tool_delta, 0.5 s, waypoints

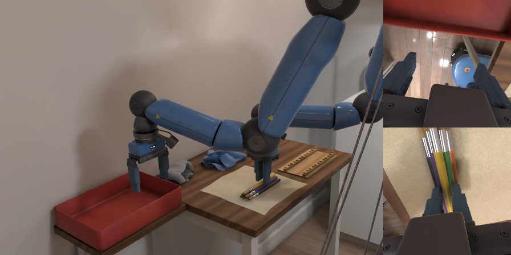R 204 663 1357, 0 100 -1, -73 0 69, 19. L -145 546 1136, 0 100 0, 70 0 72, 94. Base. Camera 702, -2 33 94, 100 5 0

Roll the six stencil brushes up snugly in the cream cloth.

R498500475499499500505 B500500500
